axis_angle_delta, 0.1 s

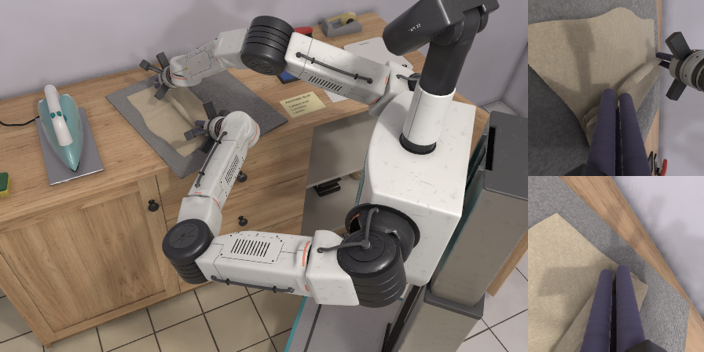R 870 -383 836, 66 -39 -64, 55 -32 77, 9. L 656 -238 835, 73 -41 -55, 47 -28 84, 9. Camera 101 748 1855, 22 -63 -74, -94 -35 2

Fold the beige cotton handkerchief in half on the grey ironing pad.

right position: 0.1 0.2 0.0; gripper: 0.7
left position: 0.1 0.1 0.0; gripper: 0.7
